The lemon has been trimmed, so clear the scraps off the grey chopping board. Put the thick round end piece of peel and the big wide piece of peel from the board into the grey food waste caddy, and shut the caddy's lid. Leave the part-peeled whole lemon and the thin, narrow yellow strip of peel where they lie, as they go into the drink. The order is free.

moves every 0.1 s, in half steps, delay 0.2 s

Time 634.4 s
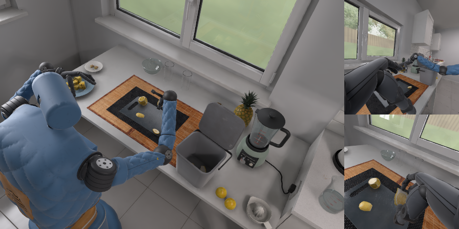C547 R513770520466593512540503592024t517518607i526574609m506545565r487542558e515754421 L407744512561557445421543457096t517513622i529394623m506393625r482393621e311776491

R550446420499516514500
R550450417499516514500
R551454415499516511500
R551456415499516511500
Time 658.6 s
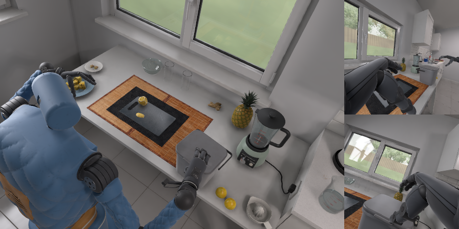C547 R548735406508568573547433557079t517499624i528594625m506595625r483594621e496785339 L407744512561557445421543457096t517513622i529394623m506393625r482393621e311776491

R499474498
R499486498
hold
hold
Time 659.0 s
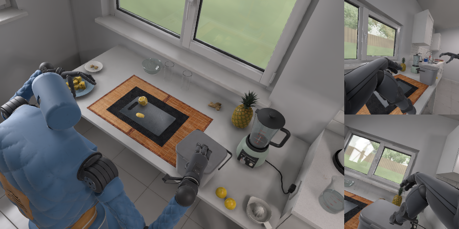C547 R548728405508568573547433557080t517499624i528595625m506595625r483595621e502779337 L407744512561557445421543457096t517513622i529394623m506393625r482393621e311776491

hold
hold
hold
hold
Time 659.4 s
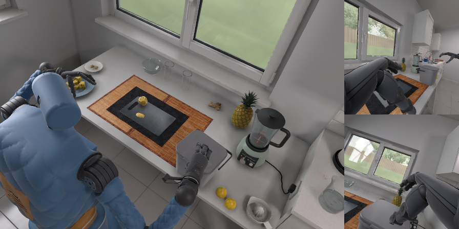C547 R548728405508568573547433557080t517499624i528595625m506595625r483595621e502779337 L407744512561557445421543457096t517513622i529394623m506393625r482393621e311776491

hold
hold
hold
hold
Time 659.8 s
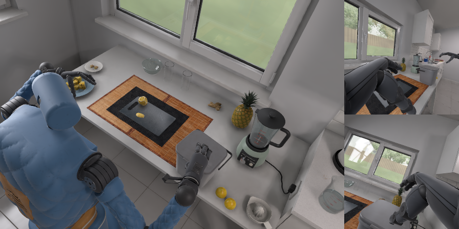C547 R548728405508568573547433557080t517499624i528595625m506595625r483595621e502779337 L407744512561557445421543457096t517513622i529394623m506393625r482393621e311776491

done
